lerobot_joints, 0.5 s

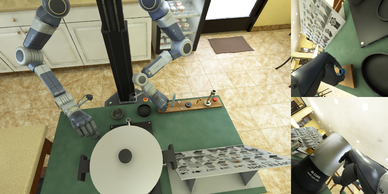R joints 62 45 -110 80 36 20 -1, 567 -81 186, 68 41 -61, 39 50 77, 30, tips 15 15 124, 15 78 125, 7 44 74, -10 40 66, -21 39 59. L joints 67 33 -123 95 -13 -97 76, 361 251 41, -21 40 -89, -88 -47 0, 9, tips 15 -30 124, 15 -63 125, 7 -45 64, -10 -42 57, -22 -41 52. Torso joints 649. Base. Camera 830 113 807, -59 4 -81, 10 100 -2
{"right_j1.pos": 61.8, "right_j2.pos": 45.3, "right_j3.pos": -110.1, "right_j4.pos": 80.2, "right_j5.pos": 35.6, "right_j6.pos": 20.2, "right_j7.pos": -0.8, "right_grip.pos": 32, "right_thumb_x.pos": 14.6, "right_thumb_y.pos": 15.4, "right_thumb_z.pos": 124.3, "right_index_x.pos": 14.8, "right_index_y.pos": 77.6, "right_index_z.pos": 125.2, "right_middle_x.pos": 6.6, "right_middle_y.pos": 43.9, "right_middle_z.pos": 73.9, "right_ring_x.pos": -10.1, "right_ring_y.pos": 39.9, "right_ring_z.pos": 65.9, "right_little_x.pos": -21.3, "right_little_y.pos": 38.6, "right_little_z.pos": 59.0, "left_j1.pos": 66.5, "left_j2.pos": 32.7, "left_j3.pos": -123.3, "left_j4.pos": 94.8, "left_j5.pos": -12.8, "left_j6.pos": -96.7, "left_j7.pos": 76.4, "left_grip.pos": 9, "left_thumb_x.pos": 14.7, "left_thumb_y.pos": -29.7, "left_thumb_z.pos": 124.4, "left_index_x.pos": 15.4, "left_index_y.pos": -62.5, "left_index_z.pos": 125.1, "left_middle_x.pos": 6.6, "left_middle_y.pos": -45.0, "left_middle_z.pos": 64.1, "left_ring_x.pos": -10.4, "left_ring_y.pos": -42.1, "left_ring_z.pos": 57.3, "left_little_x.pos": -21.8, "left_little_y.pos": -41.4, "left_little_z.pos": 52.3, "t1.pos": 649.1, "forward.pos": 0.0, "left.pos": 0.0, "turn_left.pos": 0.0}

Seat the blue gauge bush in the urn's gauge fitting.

{"right_j1.pos": 61.8, "right_j2.pos": 45.2, "right_j3.pos": -110.1, "right_j4.pos": 80.1, "right_j5.pos": 35.6, "right_j6.pos": 20.2, "right_j7.pos": -0.8, "right_grip.pos": 31, "right_thumb_x.pos": 14.7, "right_thumb_y.pos": 16.2, "right_thumb_z.pos": 124.2, "right_index_x.pos": 14.8, "right_index_y.pos": 77.2, "right_index_z.pos": 125.2, "right_middle_x.pos": 6.6, "right_middle_y.pos": 43.9, "right_middle_z.pos": 74.0, "right_ring_x.pos": -10.2, "right_ring_y.pos": 39.8, "right_ring_z.pos": 65.9, "right_little_x.pos": -21.2, "right_little_y.pos": 38.9, "right_little_z.pos": 58.2, "left_j1.pos": 60.8, "left_j2.pos": 40.9, "left_j3.pos": -123.3, "left_j4.pos": 104.2, "left_j5.pos": -9.8, "left_j6.pos": -91.5, "left_j7.pos": 64.8, "left_grip.pos": 0, "left_thumb_x.pos": 15.2, "left_thumb_y.pos": -36.9, "left_thumb_z.pos": 122.4, "left_index_x.pos": 16.3, "left_index_y.pos": -55.7, "left_index_z.pos": 123.2, "left_middle_x.pos": 6.6, "left_middle_y.pos": -45.0, "left_middle_z.pos": 64.0, "left_ring_x.pos": -10.6, "left_ring_y.pos": -42.3, "left_ring_z.pos": 57.0, "left_little_x.pos": -21.2, "left_little_y.pos": -40.6, "left_little_z.pos": 52.9, "t1.pos": 649.5, "forward.pos": 0.0, "left.pos": 0.1, "turn_left.pos": 0.0}
